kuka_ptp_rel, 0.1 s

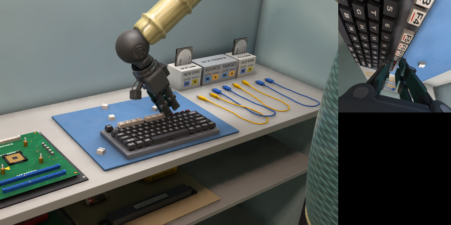R joints 118 5 46 100 -65 -83 -5, 659 -22 61, -11 -55 -83, 98 -20 0, 15. Torso joints 582. Base. Camera -138 889 616, 59 -68 -43, -73 -68 8

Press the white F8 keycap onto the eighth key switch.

GRIP(8.4)
